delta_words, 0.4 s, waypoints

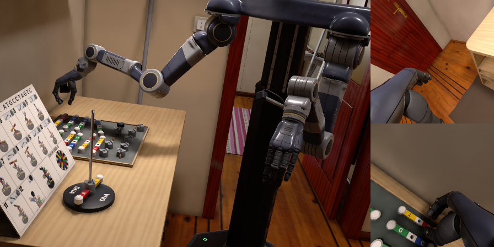R -424 556 1567, 1 100 -1, -100 1 6, 21, tips 15 29 124, 23 65 125, 6 66 125, -10 40 66, -21 39 60. L 291 466 952, 0 100 0, 41 0 91, 96, tips 15 12 123, 21 -106 124, 4 -106 125, -13 -107 122, -28 -104 102. Base. Camera 1417, 4 35 93, 99 -12 0

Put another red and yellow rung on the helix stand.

R left 18 down 25 away 41 cw 1 open 1t500499500i500500500m500501500r500500501l500499500 L right 0 tipaway 0 B500500500
